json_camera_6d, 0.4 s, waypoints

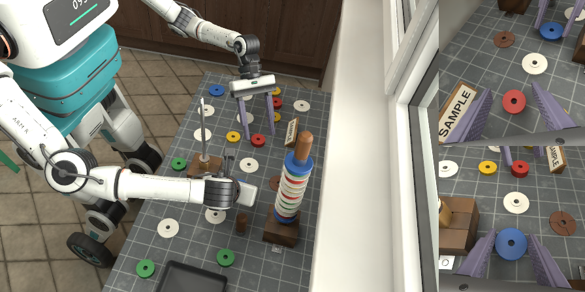R 54 107 1014, 22 4 98, 94 26 -22, 55. L 121 -39 1112, 17 97 18, -97 20 -17, 68. Base. Camera 870, 0 -65 -76
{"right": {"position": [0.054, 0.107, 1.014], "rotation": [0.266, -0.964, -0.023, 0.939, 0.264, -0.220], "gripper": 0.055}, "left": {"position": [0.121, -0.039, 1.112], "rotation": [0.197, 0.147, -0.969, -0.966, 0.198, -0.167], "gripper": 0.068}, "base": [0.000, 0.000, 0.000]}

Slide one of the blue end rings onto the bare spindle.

{"right": {"position": [0.035, 0.063, 0.947], "rotation": [0.360, -0.931, -0.055, 0.884, 0.360, -0.299], "gripper": 0.045}, "left": {"position": [0.120, -0.040, 1.112], "rotation": [0.197, 0.147, -0.969, -0.966, 0.198, -0.166], "gripper": 0.068}, "base": [0.000, 0.000, 0.000]}
